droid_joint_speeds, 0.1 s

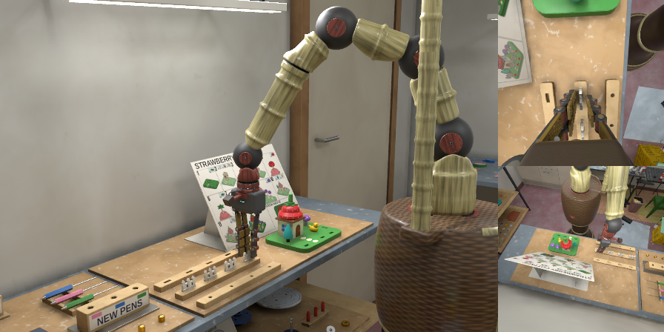R joints -42 20 40 91 -1 29 120, 431 354 59, 0 0 -100, -98 -21 0, 21. Torso joints 260. Base. Camera -771 1320 645, 76 -61 -21, -63 -78 -1

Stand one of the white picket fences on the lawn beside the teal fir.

[0.00, 0.02, -0.02, -0.03, 0.01, 0.06, -0.01, 1.00, 0.000, 0.000, 0.000, 0.00]
